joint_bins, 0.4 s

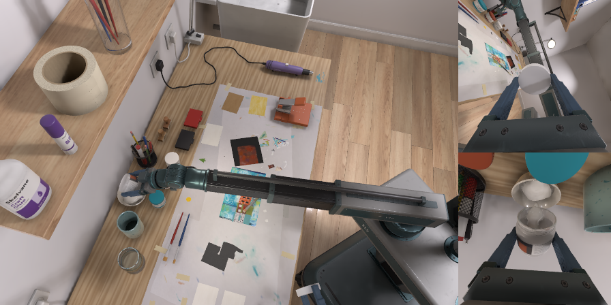R joints 38 181 181 0 -34 0, 806 -761 113, 65 -51 -56, 62 79 0, 66. L joints -9 59 43 90 -96 165, 486 -140 249, -26 -97 0, -25 7 97, 65. Torso joints 519. Camera 741 -158 1252, -25 -41 -88, -87 50 1

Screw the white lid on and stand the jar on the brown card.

128 123 123 128 162 127 179 128 128 128 128 128 128 177 128
